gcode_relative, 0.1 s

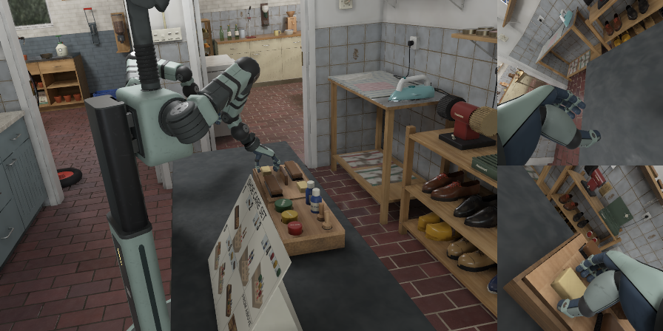R 453 -39 84, 0 0 -100, 93 -36 0, 52, tips 13 7 104, 18 72 106, 4 71 105, -11 72 102. L 423 322 203, 0 0 -100, -97 -26 0, 41, tips 13 -13 105, 17 -66 105, 3 -66 106, -10 -66 102. Base. Camera -373 -1269 728, 48 79 -39, 84 -54 -8

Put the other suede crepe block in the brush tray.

T1 G91 G1 X0.0 Y0.0 Z3.0 A0.0 B0.0 C0.0 S51.9
T2 G91 G1 X0.0 Y0.0 Z0.0 A0.0 B0.0 C0.0 S41.0
